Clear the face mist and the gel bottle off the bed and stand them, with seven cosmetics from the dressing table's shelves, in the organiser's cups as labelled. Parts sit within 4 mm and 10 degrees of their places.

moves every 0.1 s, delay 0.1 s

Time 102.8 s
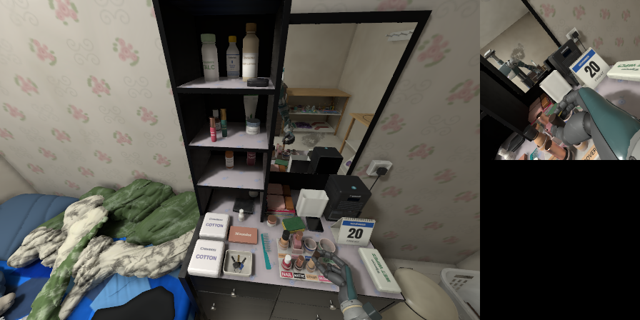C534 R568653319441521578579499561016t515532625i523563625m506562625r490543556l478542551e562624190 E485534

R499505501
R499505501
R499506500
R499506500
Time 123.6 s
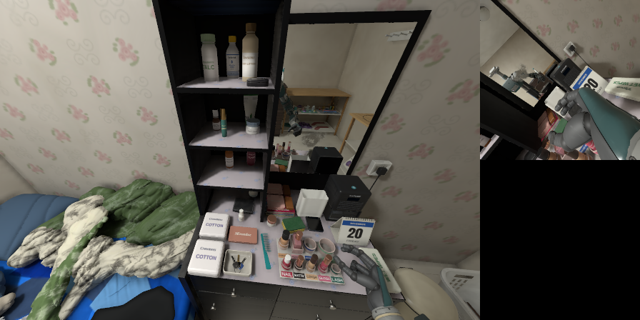C534 R577633314442509581581503558039t515520625i524573626m506573626r490540566l479539560e569613182 E485534

R451472533501503500500
R450471532501503500500e510523533
R449471531500502500500e512524540
R449470529500502499500e504528547
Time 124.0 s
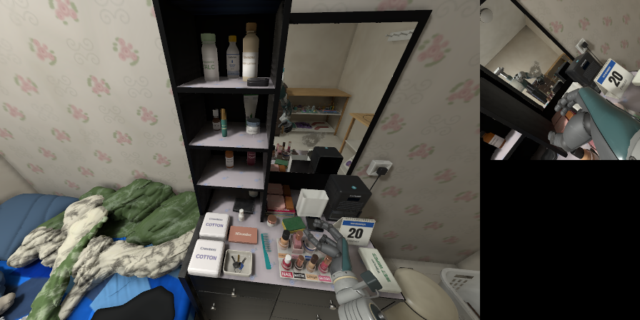C534 R556620329445508583583503555039t515520625i524573626m506573626r490540566l479539560e572621193 E485534

R448470527500503499500e493532553
R448468524501503500500e483534558
R448467523501502500500e472533561
R448467521500502499500e461529563
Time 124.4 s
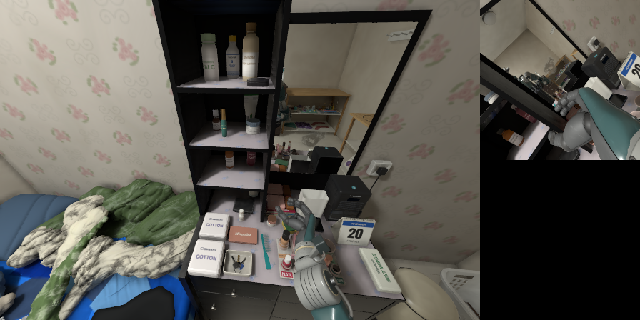C534 R534606341448507585586502552039t515520625i524573626m506573626r490540566l479539560e569635215 E485534

R448465519500502499500e459521568
R448463517500502500500e464511573
R449462516500503500500e473499581
R450460514501503500500e478487586
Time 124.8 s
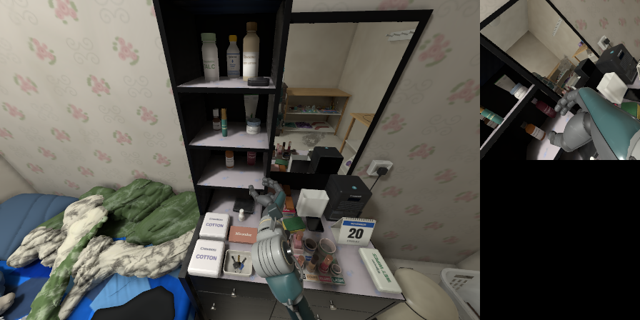C534 R509589350453508588588501547039t515520625i524573626m506573626r490540566l479539560e550644254 E485534

R451458513501502500500e477476587
R452457512500502499500e474466585
R453455512500502499500e468459575
R460456514501502500500e462463554
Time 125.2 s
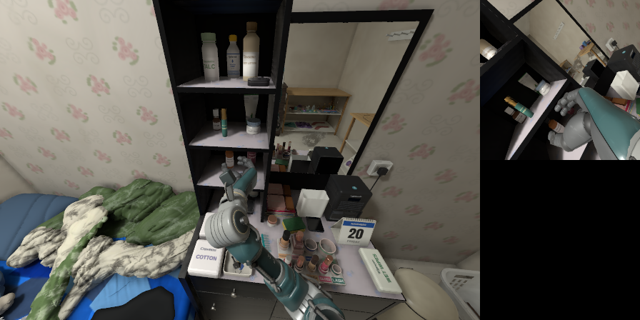C534 R491573356456508590590500544039t515520625i524573626m506573626r490540566l479539560e542635282 E485534

R470461518501502500500e463470535
R484472523e477478522
R499484529500501500500e495485514
R508494533e512487514
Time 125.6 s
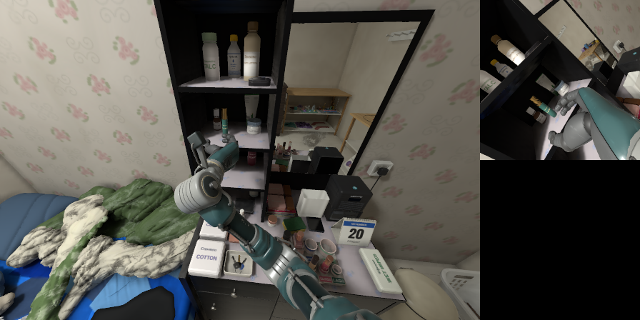C534 R481559366459507591591500542039t515520625i524573626m506573626r490540566l479539560e528621300 E485534

R510498533e525484518
R510499529e525484516
R507499523e515490509
R503499515
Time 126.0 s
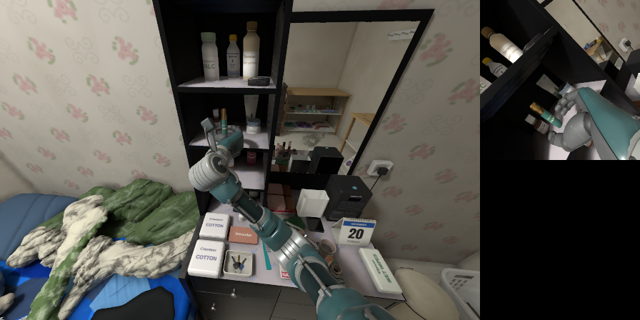C534 R486558379459507591591500541039t515520625i524573626m506573626r490540566l479539560e535614306 E485534

hold
hold
hold
hold
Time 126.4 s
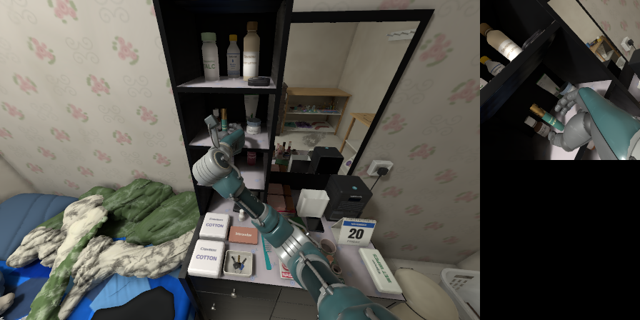C534 R486558382459507591591500541039t515520625i524573626m506573626r490540566l479539560e537613307 E485534

hold
hold
R499499497
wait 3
R499499505
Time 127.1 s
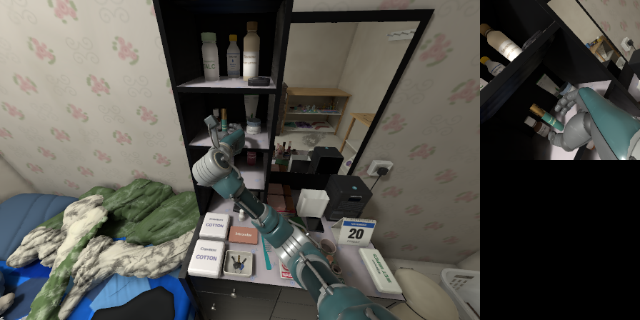C534 R486558382459507591591500541039t515520625i524573626m506573626r490540566l479539560e537613307 E485534

R500499513501500500500
R500499518
R499499520
R497499520e499491506
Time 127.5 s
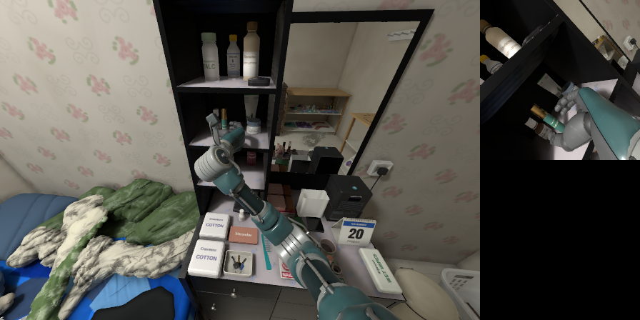C534 R487558387459506591591500541039t515520625i524573626m506573626r490540566l479539560e536612308 E485534

R495499519e499491507
R495499517
R494499513
R496498506
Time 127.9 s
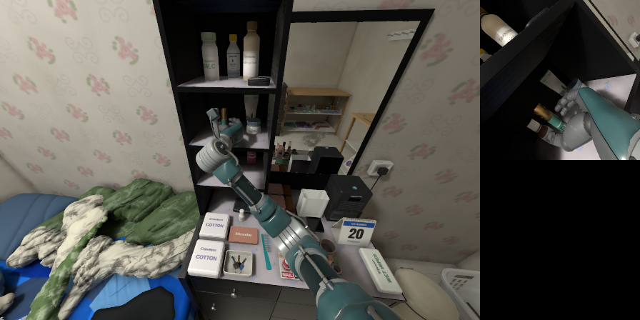C534 R485558396459506591591500541039t515520625i524573626m506573626r490540566l479539560e535609310 E485534

hold
hold
hold
R499500499t500504500i500496500m500497500
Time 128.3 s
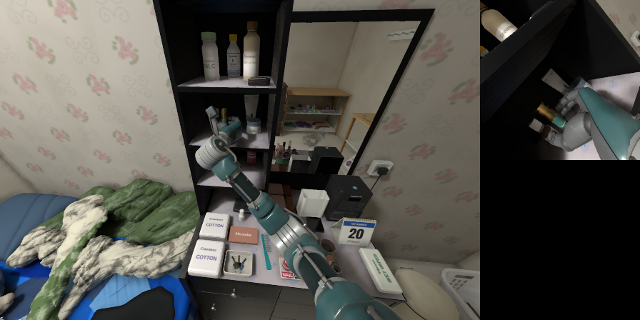C534 R485557398459506591591500541039t515520625i524573626m506573626r490540566l479539560e534608311 E485534

Rt500506500i500494500m500494500
Ri500494500
Rt500505500i500494500m500494500
Rt500505500i500494500m500494500
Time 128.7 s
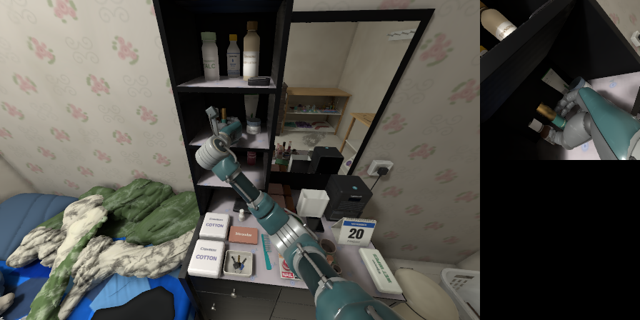C534 R484558398459506591591500541029t515525625i524568626m506568626r490540566l479539560e534608311 E485534

Rt500505500i500494500m500494500
Rt500505500i499494500m500494500
Rt500502500i499494500m500494500
Rt500503499i499498499m500498499
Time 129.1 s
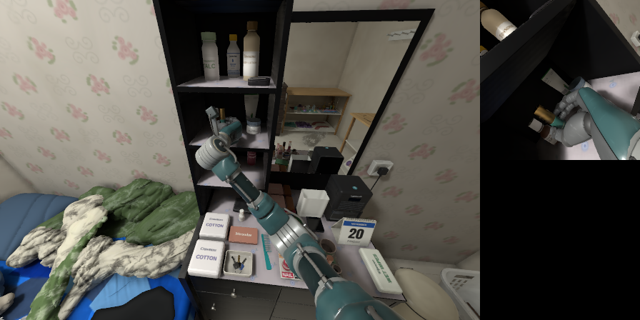C534 R484558398459506591591500541019t515529625i524562626m506562626r490540566l479539560e534608311 E485534

Rt500509497i499497498m500497497r500501498l500501498
Rt501515496i499496498m500496497r500500497l501500497
Rt501515496i499494498m499494497
Rr500500497l501500497
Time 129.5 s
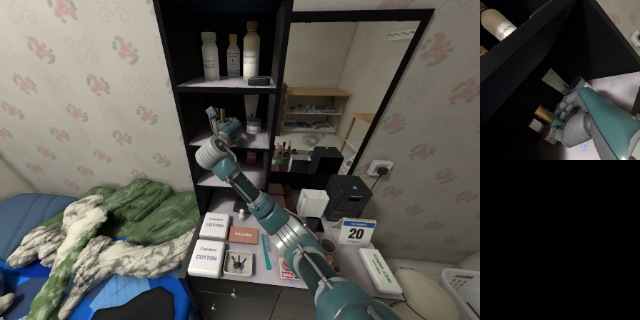C534 R484558398459506591591500541017t515530624i523561625m507561625r490540565l479539558e534608311 E485534

Ri499493498r500500497
Rr500500497l500500497
Rr500500497l500500498
hold
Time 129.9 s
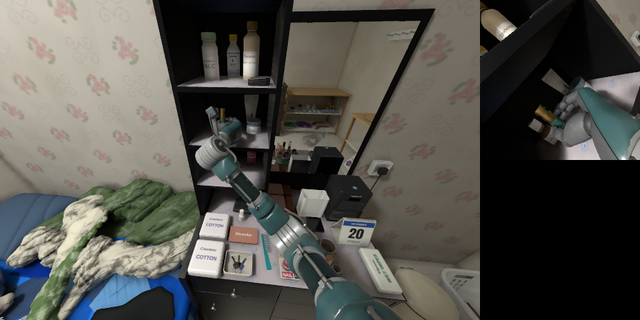C534 R484558398459506591591500541016t515530624i523561626m506561625r490540561l479539555e534608311 E485534

Rr500501497l500501498
R499496498502500500500
R500494497504500501500
R503495489t500513496r499501498l500501499
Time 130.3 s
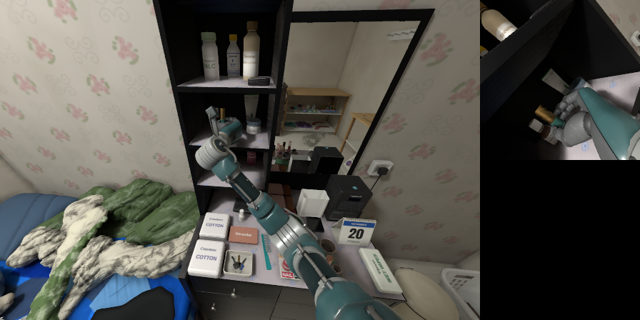C534 R484557398459505591591500541016t515530624i523561626m506561625r491541558l479540553e534608311 E485534

R505498480
R505499471e507508494
R502499466r500502499l500501499e506509493
R498499464e501509493
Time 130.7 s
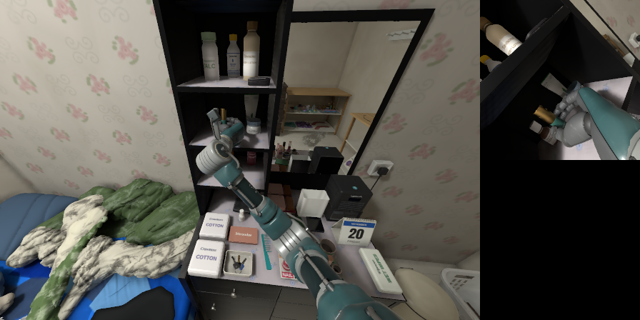C534 R486556391459503591591499541016t515531624i523561625m506562625r490541556l478541552e536611309 E485534

R494500464e497509493
R490500464e494508494
R489500465e491506495
R489501466e491506494
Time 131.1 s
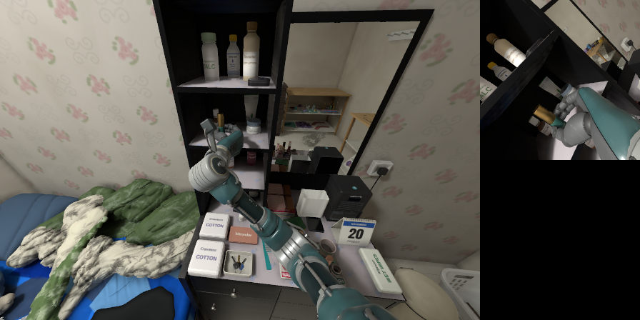C534 R484556376459503591591499541016t514531624i523561625m506562625r490543556l478542551e535614306 E485534

R492503467e494507494
R504509470500499500500
R519517475
R535525481500498500500
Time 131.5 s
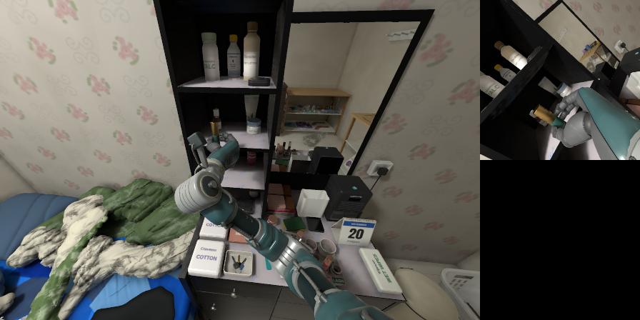C534 R483558362458503591591499542016t514530624i523561625m506562625r490543556l478542551e534618303 E485534

R546531486e560520470
R552533489500498500500e571515464
R553533492500498500500e576508458
R553534494500498500500e578498451
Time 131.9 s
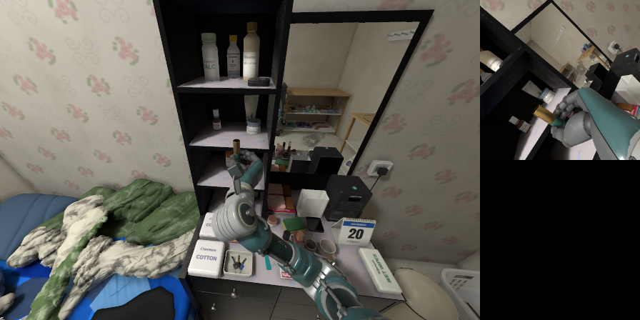C534 R501571356456503590590499544016t514530624i523561625m506562625r490543556l478542551e557627290 E485534

R553533494500498500500e579486447
R554533493500498499500e577472443
R553532493500497499500e571460443
R548530493e558455449
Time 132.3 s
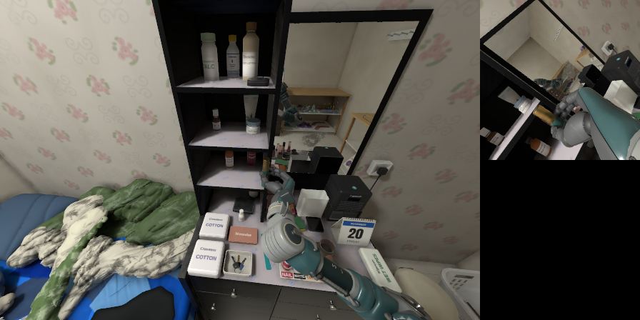C534 R524586353453503588588499547016t514531624i523561625m506562625r490543556l478542551e590621267 E485534

R543527493499498500500e543457455
R540526493499498500500e526473450
R541527492499497500500e506496437
R545529490499498499500e489512428
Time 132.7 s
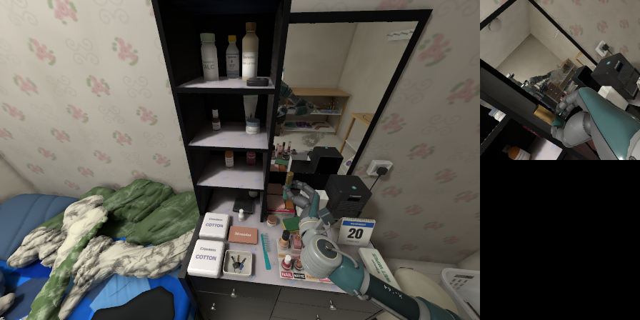C534 R544598350448504586586499552016t514531624i523561625m506562625r490543556l478542551e609604245 E485534

R549531486500498499500e474521425
R551534483500497499500e461526429
R550536480499496499500e454526441
R547536477499495500500e456521455
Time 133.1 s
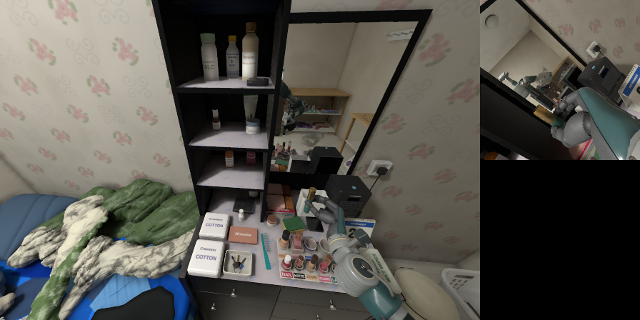C534 R565612345445505583583499556016t514530624i523561625m506562625r490543556l478542551e599612215 E485534

R543536472500495500500e465513466
R539537468501495500500e477504474
R531540464500495499500e481501479
R524541463500496499500e481502483
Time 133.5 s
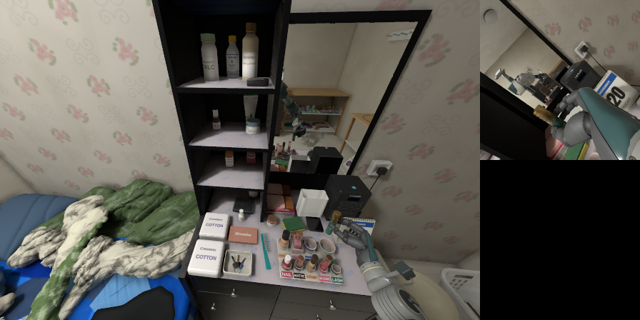C534 R584628332439506579579500562016t514530624i523561625m506562625r490543556l478542551e583618199 E485534

R513543467500496500500e481507490
R505542475500497500500e482511497
R500534486e487511503
R498523495e493509506
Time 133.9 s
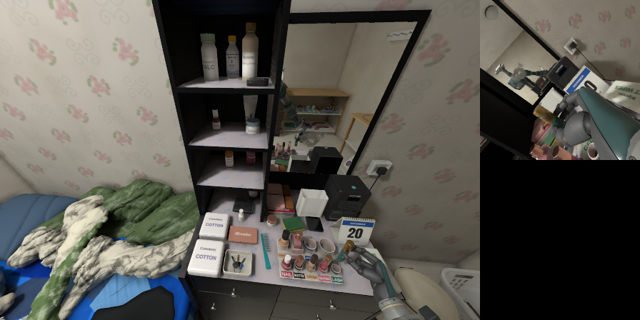C534 R592646318435506575576499565016t514531624i523561625m506562625r490543556l478542551e574620194 E485534

R498512500e498505505
R499504501499499500500e500502503
Re501500502
R499499500
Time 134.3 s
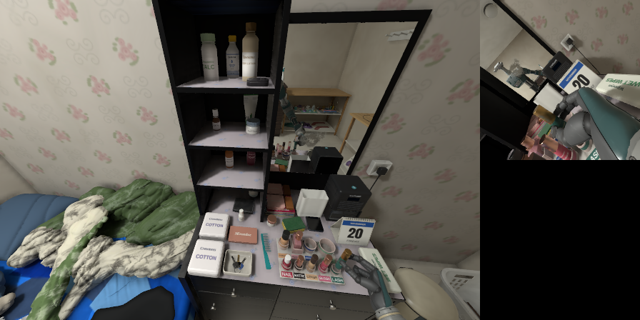C534 R591653316434506575575499566016t514531624i523561625m506562625r490543556l478542551e572623195 E485534

hold
Rt502513497m500494498
R499499501
R499499502
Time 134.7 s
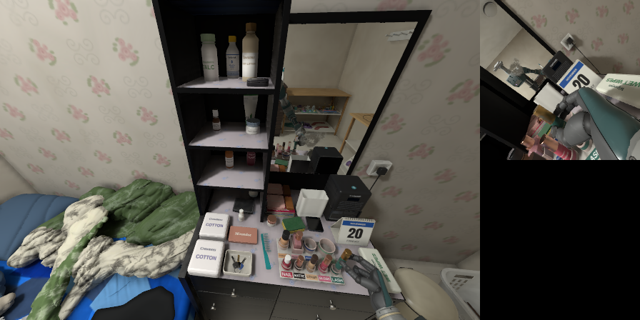C534 R591653316434507575575500566016t515530624i523561625m506562625r490543556l478542551e572623195 E485534

hold
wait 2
R499501500
R499503500500500502500
R499504500499500502500
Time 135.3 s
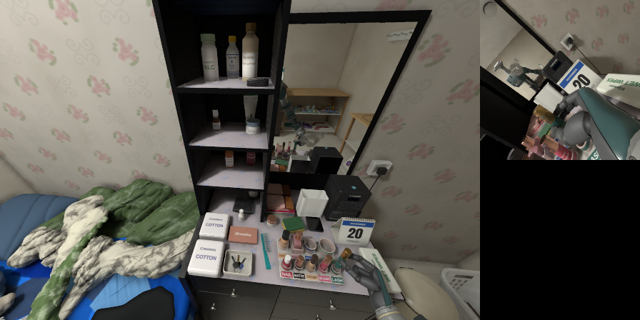C534 R591653316434507575575500566016t515531625i523561626m506562626r490543556l478542551e572623196 E485534

R499505500499500501500
R499505500
R498505500
R498505500
